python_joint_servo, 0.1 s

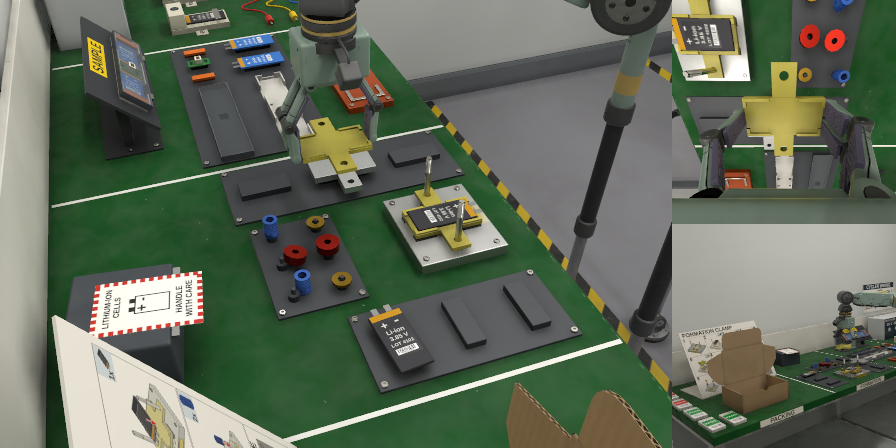R joints 24 108 -83 93 -72 96 -31, 701 219 109, 1 0 -100, 98 20 1, 91. Torso joints 573. Base. Camera 758 946 589, -6 -76 -65, -99 11 -3
arm.servo_j([0.424, 1.893, -1.442, 1.626, -1.251, 1.670, -0.536])
arm.gripper.move(0.091)
torso.move(0.573)
base.move(0.000, 0.000, 0.000)

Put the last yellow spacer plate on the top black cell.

arm.servo_j([0.398, 1.915, -1.416, 1.749, -1.205, 1.650, -0.382])
arm.gripper.move(0.081)
